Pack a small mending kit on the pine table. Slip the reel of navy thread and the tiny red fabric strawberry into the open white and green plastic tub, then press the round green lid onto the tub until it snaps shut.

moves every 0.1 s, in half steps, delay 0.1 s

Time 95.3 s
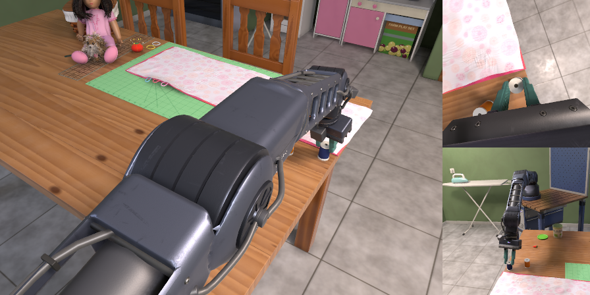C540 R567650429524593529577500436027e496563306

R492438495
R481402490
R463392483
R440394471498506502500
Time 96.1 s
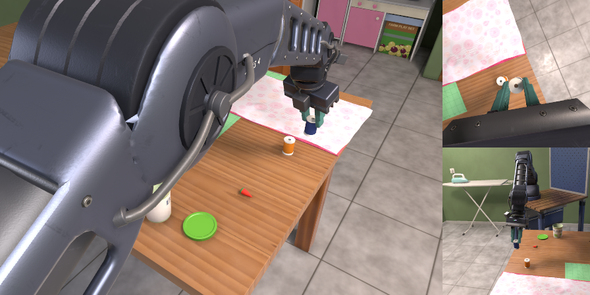C540 R548623420524594525570501428027e483526299

R381492438495524508500
R380500440495524508500
R380502440493524507500
R382502440493524507500
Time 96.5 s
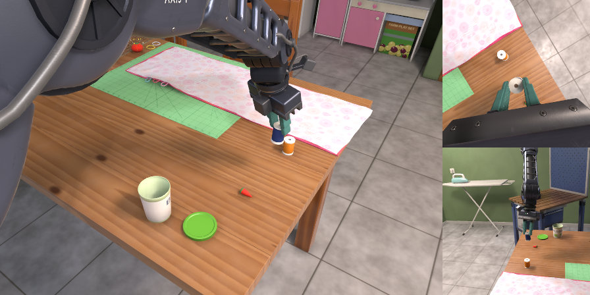C540 R527623410523595519558502419027e469510295

R380500440493524507500
R380500440495526508500
R380500440495526508500
R380502440495524508500
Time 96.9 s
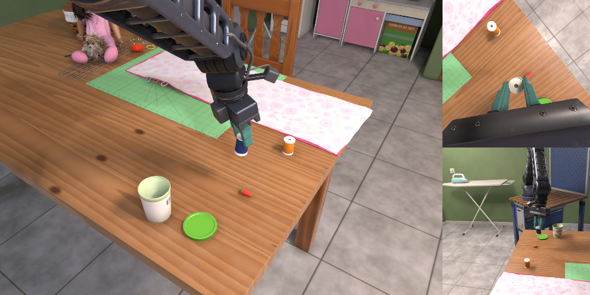C540 R506623399522597513545502411027e456500292

R380500440495524508500
R380502440495524508500
R378500440495524508500
R380500440495524508500
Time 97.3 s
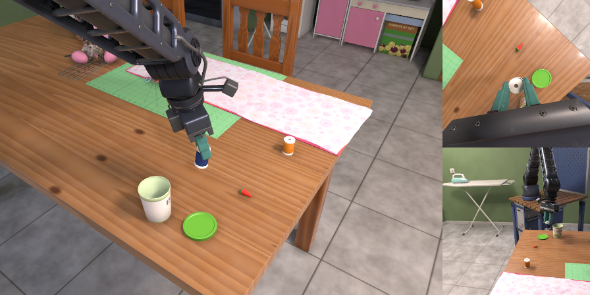C540 R484623389519598508531502405027e443492287

R384500442495524508500
R402500452496520506500
R423502462496514506500
R456500478498508504500
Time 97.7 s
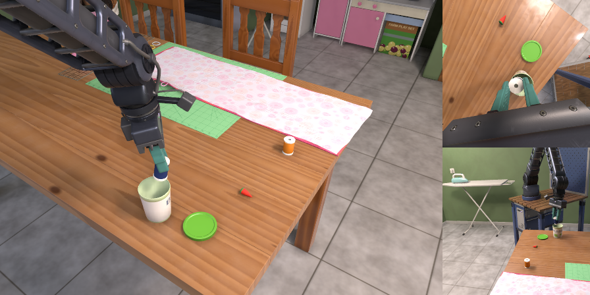C540 R466623380516599504519501402027e433487283

R481502488498504502500
hold
hold
hold
R500522500
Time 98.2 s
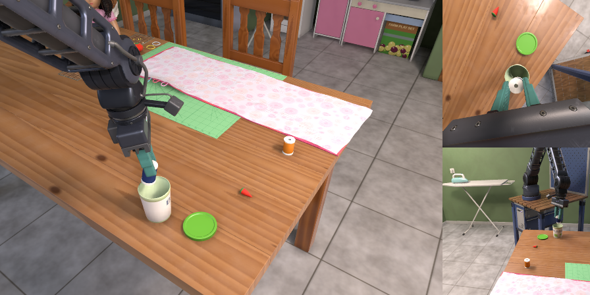C540 R464623379515599502517500402027e432486283

R500548500
R500568500
R500568500
R500558500
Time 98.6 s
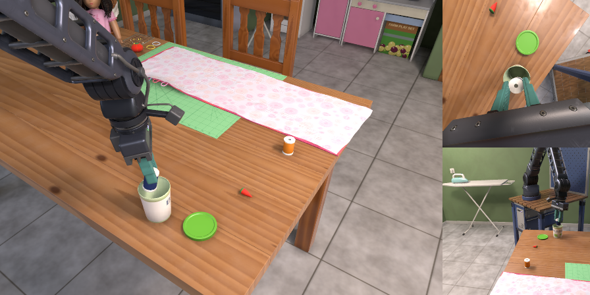C540 R464632379515599502517500402027e433491287

R500548500
R500540500
R498536500500500500510
R498524500500500500505
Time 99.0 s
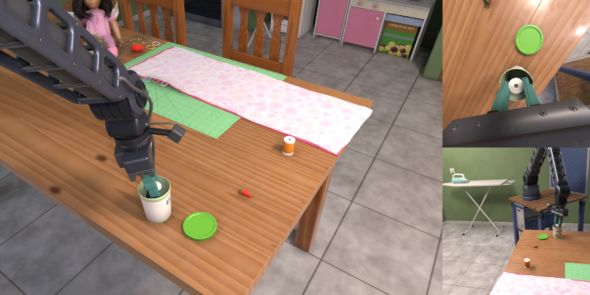C540 R464640379515599502517500402027e433495291

hold
R500502500
hold
hold
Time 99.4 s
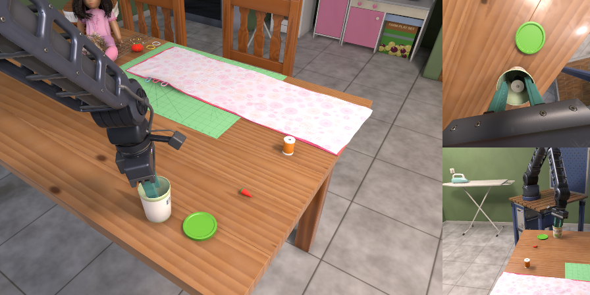C540 R464642379515599502517500402032e433495292

hold
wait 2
R500484500500500500497
R500470500
R500458500500502500500
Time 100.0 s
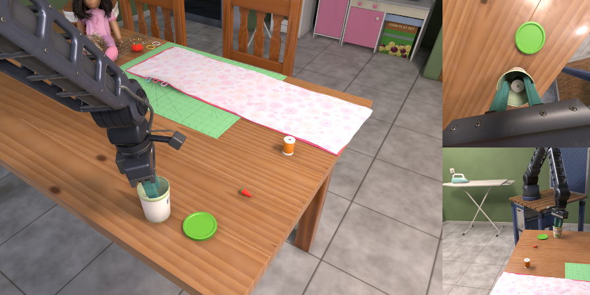C540 R464641379515599502517500402032e433494291

R504456500500506500500
R522456506502516504500
R543460514502528506500
R566472521501536508500
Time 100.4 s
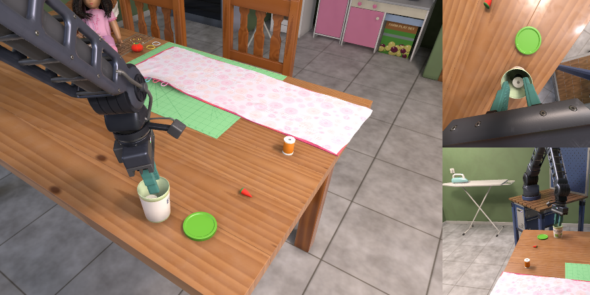C540 R465634379514599502512500401029e434491288

R578486526501540508500
R586498529501542508500
R586500529501542508500
R586500529502542506500
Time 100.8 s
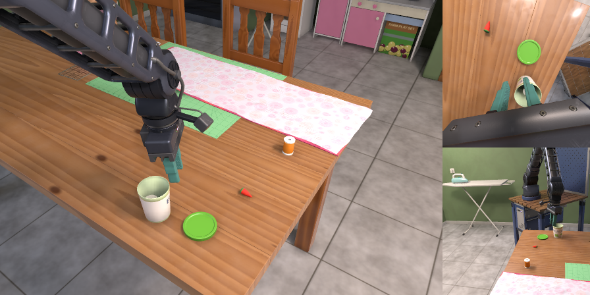C540 R479631384509600500487501401029e442496291

R588500529503542506500
R588502529502542506500
R588502529503542508500
R584510529501542508500
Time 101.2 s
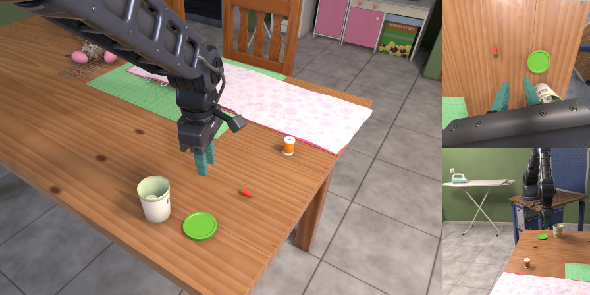C540 R495631389505600499462501408029e450503296

R582520527503540508500
R572546524502530506500
R559566519502520504500
R537576513
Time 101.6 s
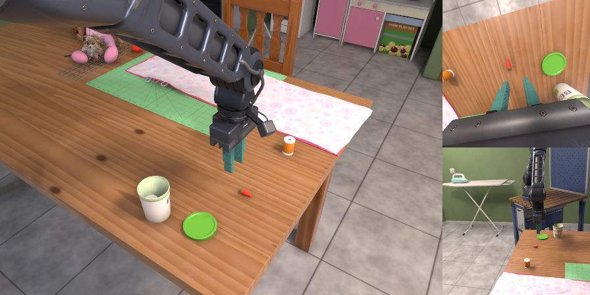C540 R509636393500600500442500418029e459513301

R518566505
R506542502
hold
hold
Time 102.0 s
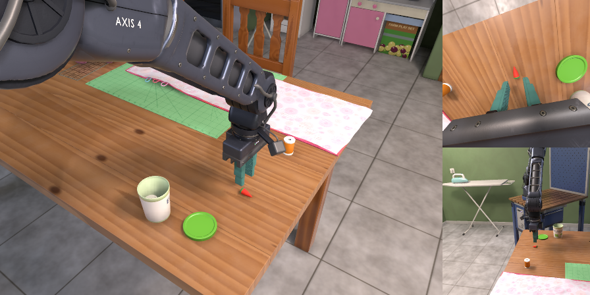C540 R512647395500600500440500420029e461519304

hold
R500524500
R500548500500498500500
R500562500
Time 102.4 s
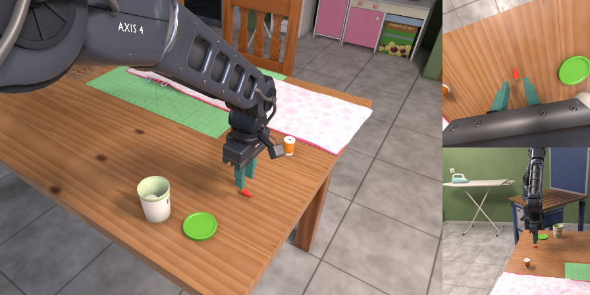C540 R512651395500600500440500420029e461521305

R500552500
R500532500
hold
hold
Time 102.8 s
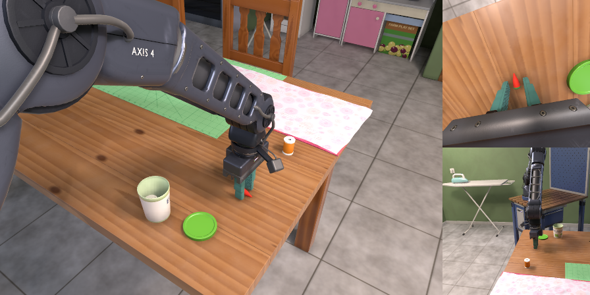C540 R512658394500600500441500419029e463525307

R498500500500500500496
hold
hold
hold
R500498500500500500496
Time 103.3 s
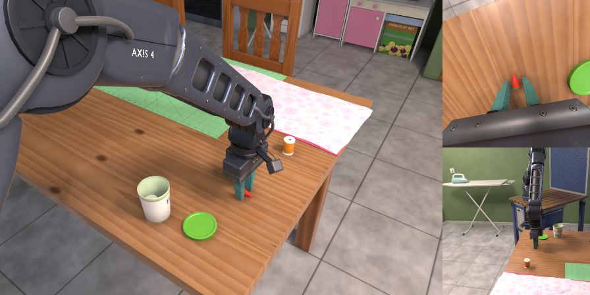C540 R512658394500600500441500419025e462525307

hold
R500500500500500500496
R500500500
R500500500500500500496
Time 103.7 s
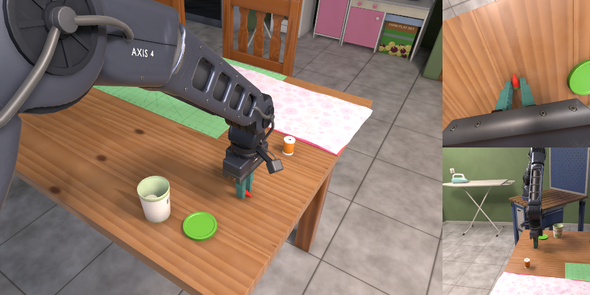C540 R512658394500600500441500419017e462525307

hold
R500500500500500500496
hold
R500500500500500500496
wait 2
R498470500
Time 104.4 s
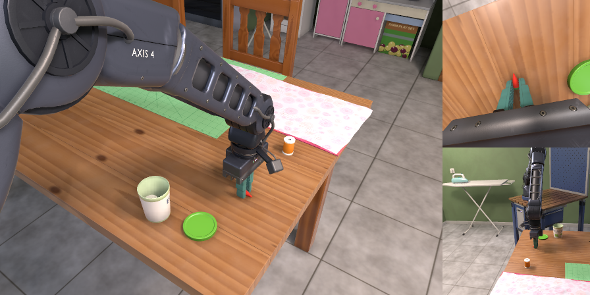C540 R512658395500600500441500419013e462525307

R494440498
R482408495
R467396487
R445398481
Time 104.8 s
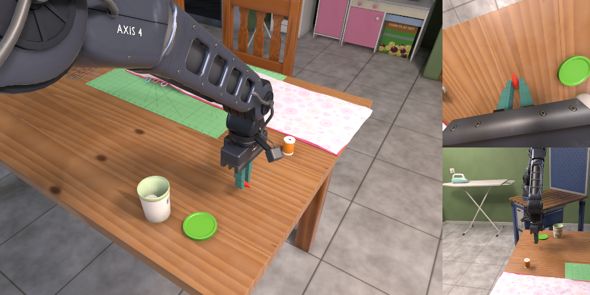C540 R509645394500600500441500419013e459516303

R424410474e437420461
R404436468
R393456463
R387478461
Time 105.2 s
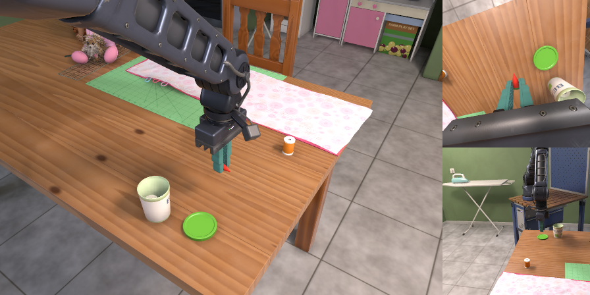C540 R494632389500600500441500419013e448502296

R383490460
R381500460
R385502463
R402502468
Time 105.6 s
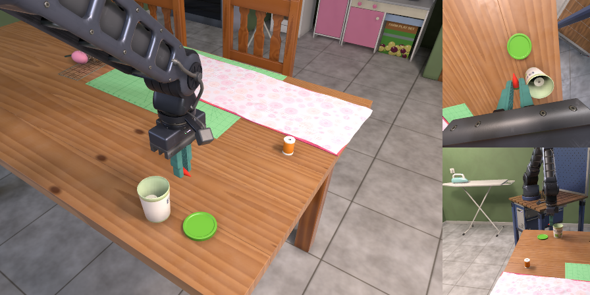C540 R473631382500600500441500419013e436494291

R426500476
R457500484
hold
hold
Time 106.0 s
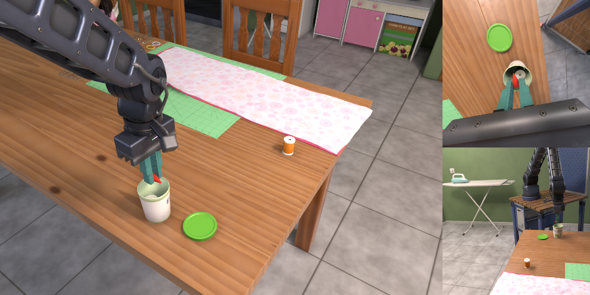C540 R463631378500600500441500419013e431492288

hold
R498518502
R494538503
R494548503
R496544502
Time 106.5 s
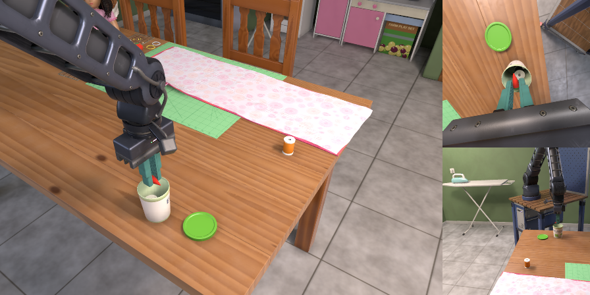C540 R463635379500600500441500419013e431494291

R500536500
R500534500
R500534500
R500532500500500500510
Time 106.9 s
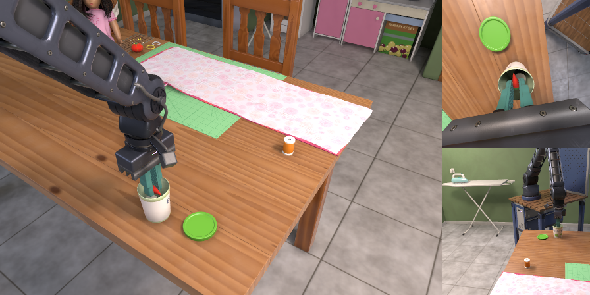C540 R463642379500600500441500419013e432497294

R500520500500500500507
hold
hold
hold
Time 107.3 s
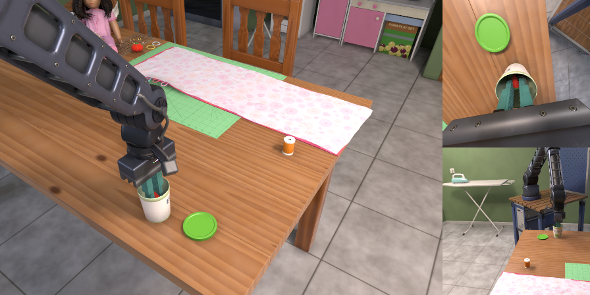C540 R463645379500600500441500419020e432499295

hold
hold
hold
R500486500
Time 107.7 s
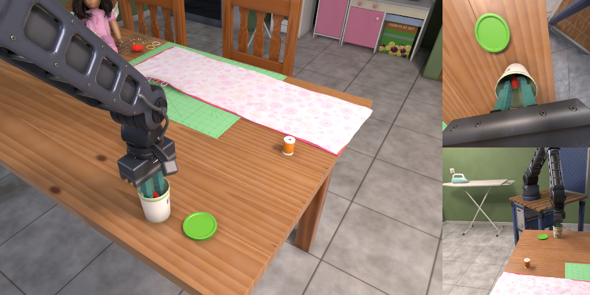C540 R462645379500600500441500419020e432499295

R500472500
R500460500
R500456500
R502452500
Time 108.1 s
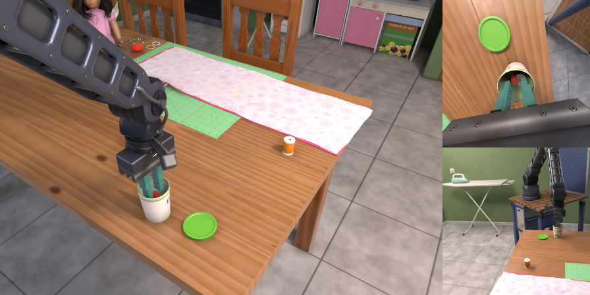C540 R462639379500600500441500419020e432496292

R510452497500500500540
R539460485500500500540
R572472474500500500540
R599492462500500500540
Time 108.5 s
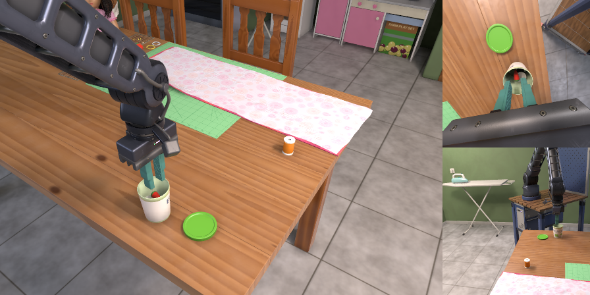C540 R468632377500600500441500419020e434492288

R604512460500500500540
R593544465500500500540
R572570474500500500534
R545578484
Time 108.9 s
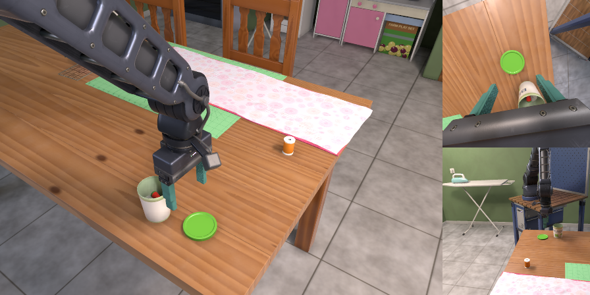C540 R485638371500600500441500419094e444494289

R521568492
R506540497
R500520500
hold
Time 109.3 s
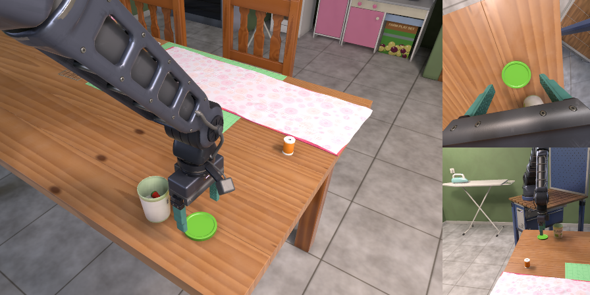C540 R488647369500600500441500419094e447498293

R500500500
hold
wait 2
R500524498
R498548498
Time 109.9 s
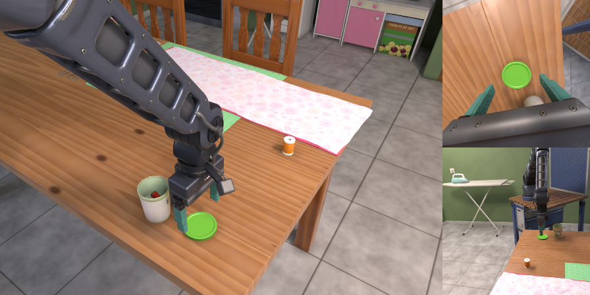C540 R488647369500600500441500419094e447499293

R498560498
R500552500
R500530500
hold
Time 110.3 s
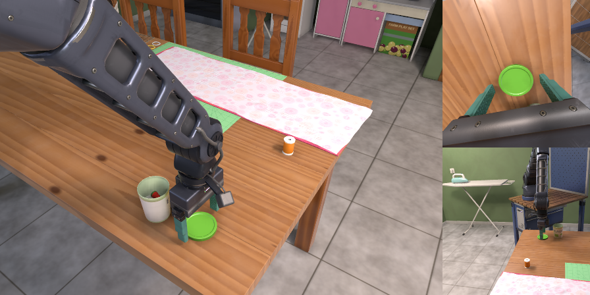C540 R487656369500600500441500419094e448504297

R500502500
R500500500500500500460
R500500500500500500460
R500500500500500500460
hold
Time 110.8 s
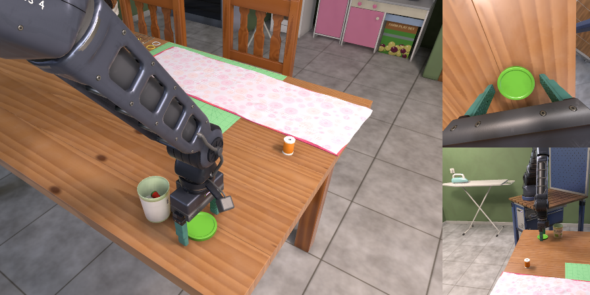C540 R487658369500600500441500419088e448504297

R500498500500500500460
R500498500500500500490
R500498500500500500490
R500500500500500500490
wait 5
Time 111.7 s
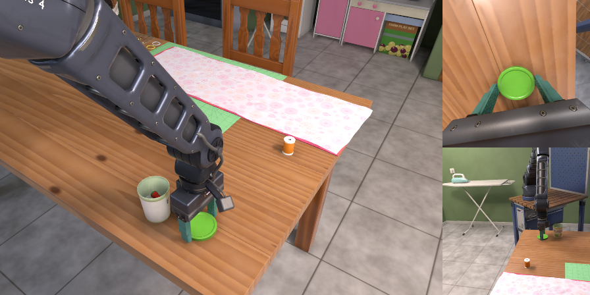C540 R487657369500600500441500419075e449504297

R500472500
R500442500
R496406502
R490394503
R469388510
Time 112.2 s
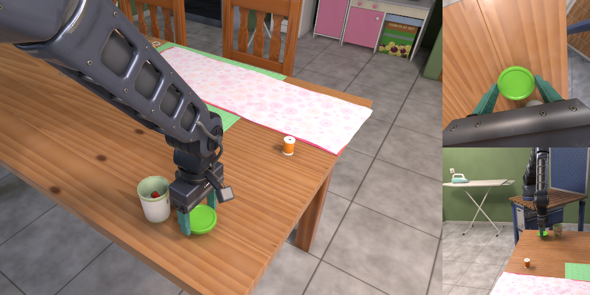C540 R487647369500600500441500419075e446496291

R449398516
R422422524
R409450529
R411476529
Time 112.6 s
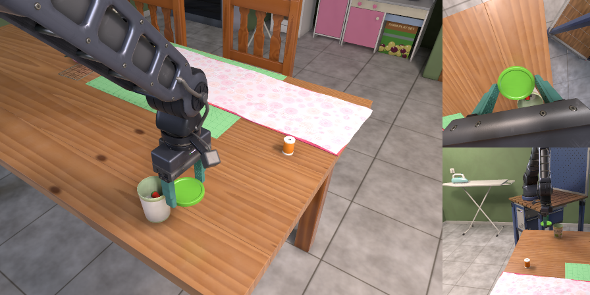C540 R477630372500600500441500419075e438489286

R428490522
R457498515
hold
hold
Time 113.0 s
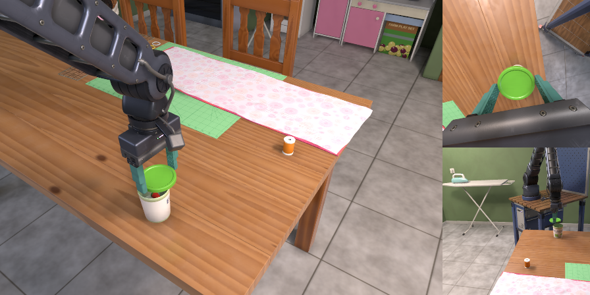C540 R466628376500600500441500419075e432489286

hold
hold
R496512504507500509500
R491524507513500517500
R491532507516500523500
